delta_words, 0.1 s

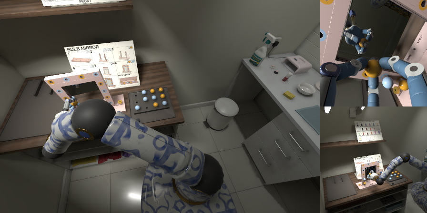R -429 561 406, -16 21 96, -8 97 -22, 23, tips 0 -19 146, 17 9 146, -17 10 146. Base. Head -10 55. Camera 756, 0 82 57, 100 0 0

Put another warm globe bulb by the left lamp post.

R left 44 down 16 tipaway 10 ccw 4 tipright 3 close 15t500509496i489494495m512492494 B500500500 E500500
